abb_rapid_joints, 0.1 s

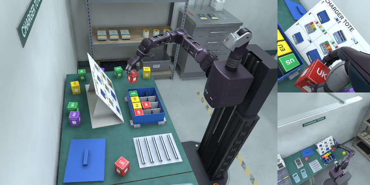R joints 120 76 -119 104 91 -50 8, 502 -319 187, 4 1 -100, 93 35 4, 46, tips 12 10 104, 20 68 105, 5 68 105, -8 35 48, -18 34 43. Torso joints 615. Base. Camera 738 810 998, -19 -74 -65, -98 20 6
MoveAbsJ [120.3,75.8,-119.1,104.4,91.5,-49.8,7.9], vmax, fine, tool0;
g_MoveTo 45.8;
Set_thumb [12.3,9.7,104.5];
Set_index [19.8,68.0,105.4];
Set_middle [5.4,68.2,105.1];
Set_ring [-8.0,34.6,47.5];
Set_little [-17.9,34.1,43.2];
Set_torso [615.2];
Set_base [0.0,0.0,0.0];

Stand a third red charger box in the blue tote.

MoveAbsJ [121.9,76.5,-119.2,118.4,75.3,-54.9,36.1], vmax, fine, tool0;
g_MoveTo 31.2;
Set_thumb [13.8,34.7,99.5];
Set_index [18.8,54.9,103.5];
Set_middle [4.6,55.0,101.6];
Set_ring [-8.8,35.4,46.8];
Set_little [-17.8,34.8,42.5];
Set_base [-0.1,0.1,0.0];
